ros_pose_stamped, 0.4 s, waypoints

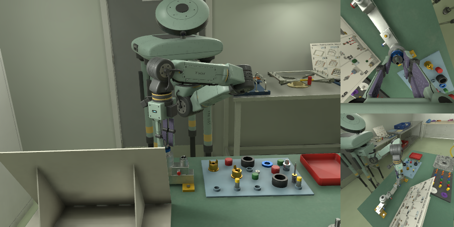R 641 -233 1009, 0 0 -100, -62 78 0, 30. Base. Camera 1548 -450 1425, -92 24 -32, 27 96 -5
pose: {position: {x: 0.6414, y: -0.2334, z: 1.0095}, orientation: {x: 0.329, y: -0.944, z: 0.000, w: 0.002}}
gripper: {position: 0.0304}
base: {forward: 0.0000, left: 0.0000, turn_left: 0.000}

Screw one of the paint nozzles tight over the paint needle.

pose: {position: {x: 0.6409, y: -0.2338, z: 1.0092}, orientation: {x: 0.700, y: -0.714, z: 0.000, w: 0.001}}
base: {forward: -0.0001, left: 0.0001, turn_left: 0.000}
